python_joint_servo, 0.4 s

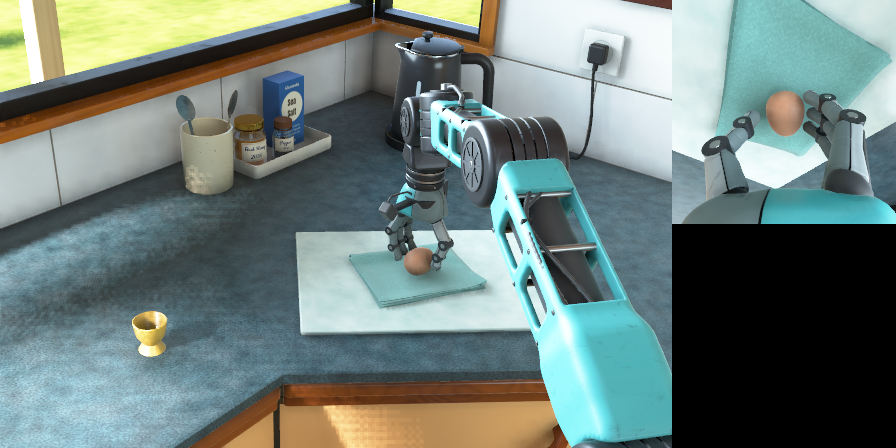R joints 37 60 49 0 71 -35, 538 -393 44, -1 1 -100, 100 -3 -1, 49, tips 0 -34 122, 19 26 123, 0 30 123, -19 27 124. Camera -106 570 715, 57 -67 -47, -75 -66 2
arm.servo_j([0.650, 1.051, 0.858, -0.002, 1.244, -0.617])
arm.gripper.move(0.049)
arm.move_thumb(0.000, -0.034, 0.122)
arm.move_index(0.019, 0.026, 0.123)
arm.move_middle(0.000, 0.030, 0.123)
arm.move_ring(-0.019, 0.027, 0.124)

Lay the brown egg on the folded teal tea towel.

arm.servo_j([0.650, 1.003, 0.764, -0.003, 1.385, -0.616])
arm.gripper.move(0.077)
arm.move_thumb(0.000, -0.048, 0.122)
arm.move_index(0.019, 0.044, 0.124)
arm.move_middle(0.000, 0.044, 0.123)
arm.move_ring(-0.019, 0.044, 0.123)
